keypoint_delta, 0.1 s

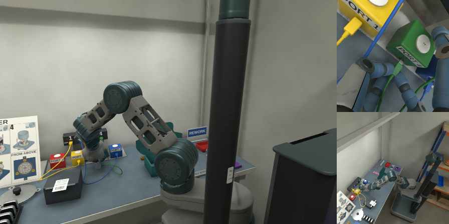R -355 512 896, -11 80 59, 95 -9 31, 5, tips 0 -10 155, 94 0 157, 0 14 158, -26 0 158. Base. Camera 543, 0 27 96, 100 0 0

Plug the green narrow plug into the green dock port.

R497503505506499503496500500t500529479i500500500m501449450r497500501 B500500500
